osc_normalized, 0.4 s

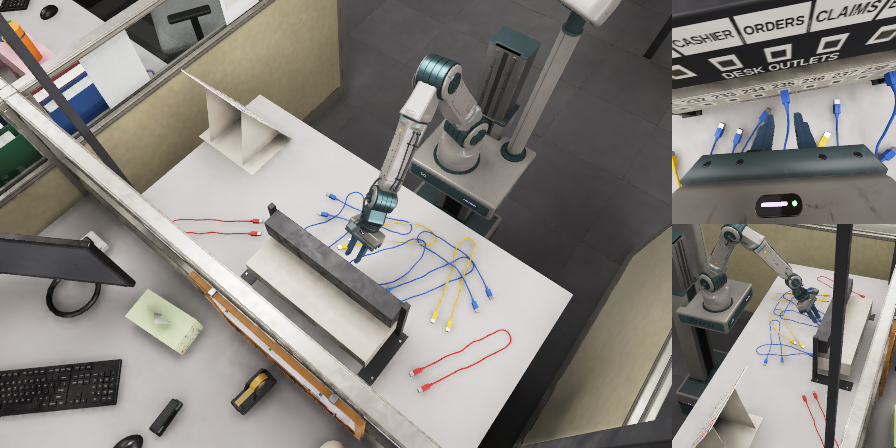R 620 -29 130, 53 -5 -85, -10 -100 0, 28. Base. Camera 1088 348 1431, -35 -33 -88, -63 77 -4

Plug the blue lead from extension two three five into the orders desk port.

[-0.006, 0.149, 0.006, -0.016, -0.087, -0.443, 0.50, 0.000, 0.000, 0.000]
